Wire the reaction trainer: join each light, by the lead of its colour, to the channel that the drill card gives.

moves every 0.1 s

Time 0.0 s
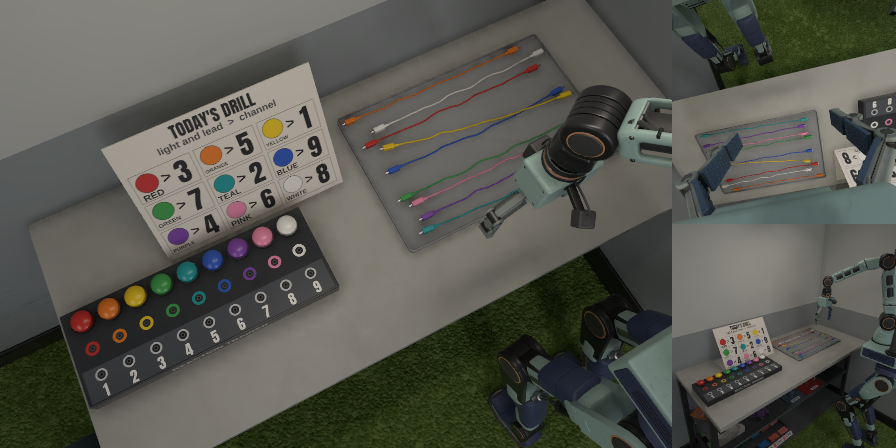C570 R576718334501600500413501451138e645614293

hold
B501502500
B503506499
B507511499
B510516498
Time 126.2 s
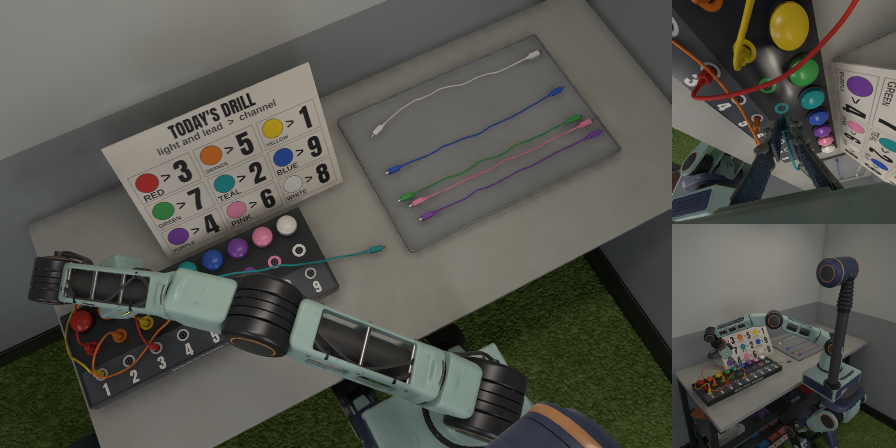C570 R424772312548587514471500596011e474688285

R499516500
R499516500
R500514500
R499514500
R499515500500500500500
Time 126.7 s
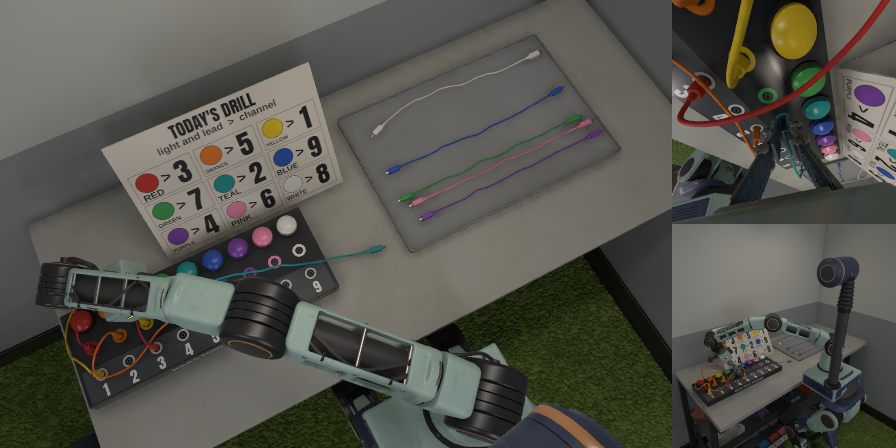C570 R424778312548586515471500596011e473692285

R500515500
R500513500
hold
hold
hold
hold
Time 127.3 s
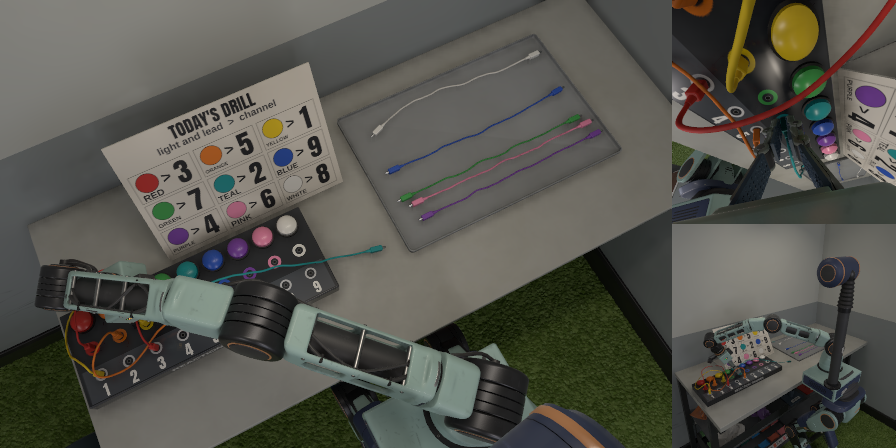C570 R424778312549586516471499596011e472693285

R500506501
R500501501
R500500501
hold
hold
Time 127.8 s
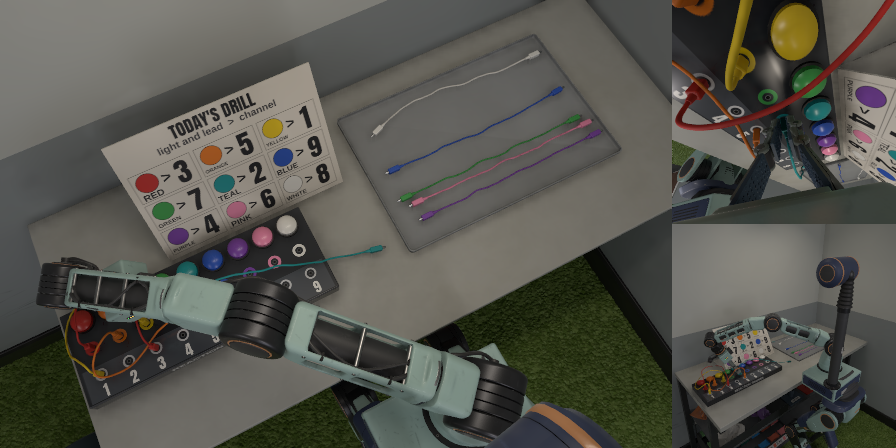C570 R424778312548586515471500596011e473692285

hold
hold
R500500500500500500515
hold
hold
hold
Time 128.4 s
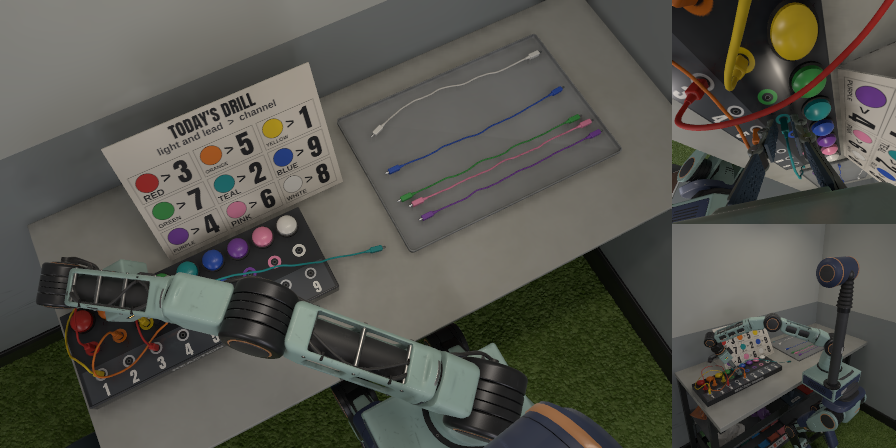C570 R424778312548586515471500596026e473692285

hold
hold
R499498500
R497494500
R495488499
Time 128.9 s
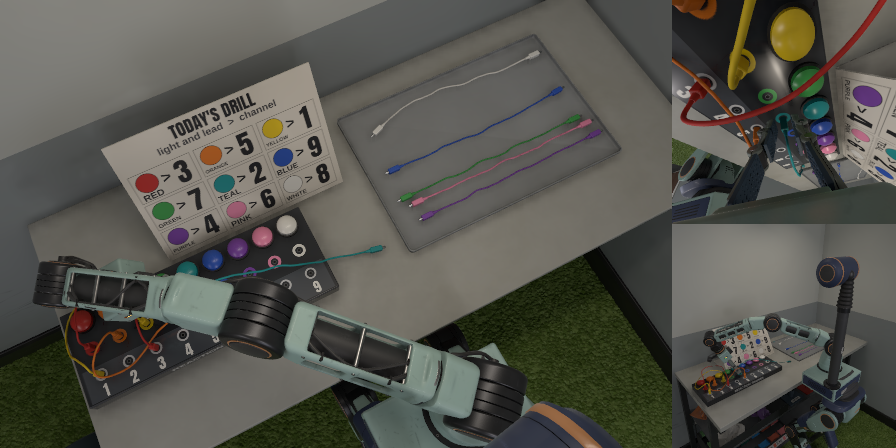C570 R423776312548586515471500596026e472692285

R493481497
R491472497500498501503
R492465498500496502500
R494457499499493504500
R497453499498489506500
